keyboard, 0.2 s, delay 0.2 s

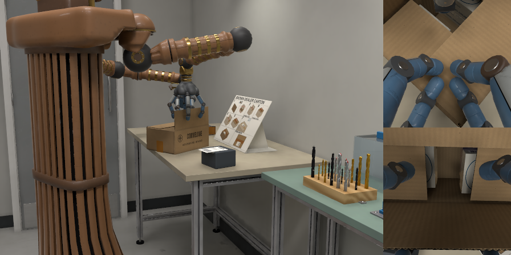R -27 280 2150, 0 100 1, 99 0 11, 119, tips 0 -68 179, 67 0 179, 0 70 179, -70 -1 179. L -41 321 2306, 1 77 -64, -69 -46 -56, 17, tips 0 19 179, 21 0 179, 3 -17 178, -16 2 177. Base. Camera 467, 0 16 99, 100 0 0

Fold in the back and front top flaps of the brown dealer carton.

R> z2 L> z11 middle -1 -1 0 ring -1 0 0
